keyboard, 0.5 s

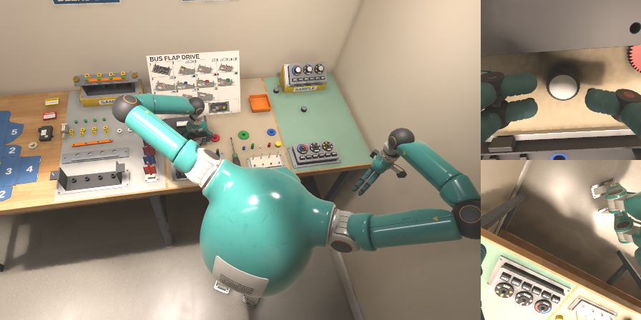R 554 972 588, 0 100 0, -70 0 -71, 126, tips 0 -75 146, 12 74 147, -12 74 147. L -103 1192 882, 0 100 -1, 100 0 7, 36, tips 0 27 130, 12 -26 130, -12 -26 131. Base. Camera 1217, 7 83 55, 100 -8 0

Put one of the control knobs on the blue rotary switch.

L> d1 f16 x5 thumb 0 -3 0 index 0 4 -1 middle 0 6 0
